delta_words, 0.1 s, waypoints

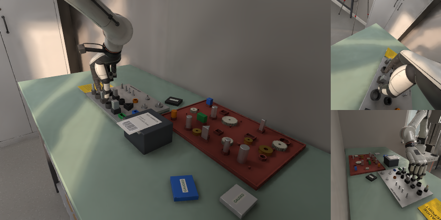R -248 333 780, 0 100 -1, -60 1 80, 29, tips 21 32 177, 22 101 178, 9 62 105, -14 57 94, -31 56 84. Base. Camera 394, 2 46 89, 100 -3 0

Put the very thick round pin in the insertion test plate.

R right 5 up 20 close 1t500500500i499500500m500500500r500500499l500500501 B500500500
